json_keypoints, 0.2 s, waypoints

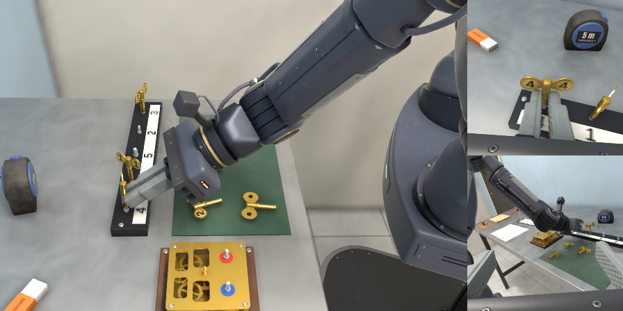R 272 -74 240, 29 96 -7, 94 -30 -16, 110. L 524 364 47, 72 45 -53, 54 -84 0, 7. Base. Camera 265 748 510, 22 -72 -65, -94 -33 5
{"right": {"points": [237.6, -188.9, 248.8, 210.9, -55.1, 250.8, 333.3, -93.4, 229.8]}, "left": {"points": [437.7, 309.6, 110.5, 530.9, 352.7, 46.9, 516.4, 375.6, 47.0]}, "base": [0.0, 0.0, 0.000]}

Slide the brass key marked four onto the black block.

{"right": {"points": [237.6, -188.6, 248.7, 210.9, -54.8, 250.7, 333.4, -93.2, 229.8]}, "left": {"points": [438.0, 309.8, 103.9, 529.1, 356.0, 40.2, 518.2, 373.1, 40.2]}, "base": [0.0, 0.1, 0.000]}
